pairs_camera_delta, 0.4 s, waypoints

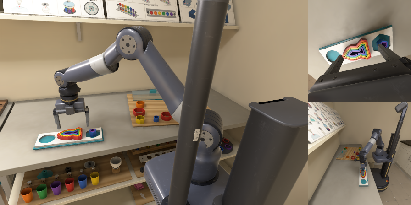R -362 100 857, -6 89 44, 96 -7 28, 110. Base. Camera 558, 7 -90 -44

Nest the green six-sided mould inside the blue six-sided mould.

position x=+99 y=-37 z=+91 rotation rx=+3.3 ry=+5.6 rz=+1.9 grip=-3 | base forward=+0 left=+0 turn_left=+0.0
